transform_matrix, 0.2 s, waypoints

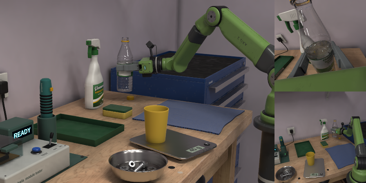R 656 -123 1033, 95 30 -9, 30 -95 0, 60. Camera -223 1440 1359, 44 -87 -23, -89 -46 2
matrix: 0.091 0.297 0.951 0.656 0.023 -0.955 0.296 -0.123 0.996 -0.005 -0.093 1.033; gripper: 0.060

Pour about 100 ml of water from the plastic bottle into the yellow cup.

matrix: 0.076 0.482 0.873 0.610 0.038 -0.876 0.480 -0.079 0.996 -0.004 -0.085 1.040; gripper: 0.050
